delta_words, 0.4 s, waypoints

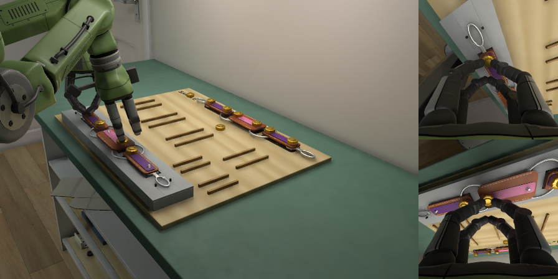R -170 368 800, 19 98 7, -36 0 93, 9, tips 18 -12 147, 18 13 148, -18 5 146, -18 -5 146. L -298 370 941, 2 99 -12, 99 0 15, 9, tips 18 11 147, 18 -14 147, -18 -6 146, -18 6 146. Base. Camera 442, 1 43 90, 100 -2 0

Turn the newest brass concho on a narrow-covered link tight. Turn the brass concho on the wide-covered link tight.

R left 1 down 2 near 14 cw 57 close 9t500514494i500479490m500486493r500514493 L left 14 down 1 away 5 cw 56 close 9t500489495i500517493m500513494r500487493 B500500500
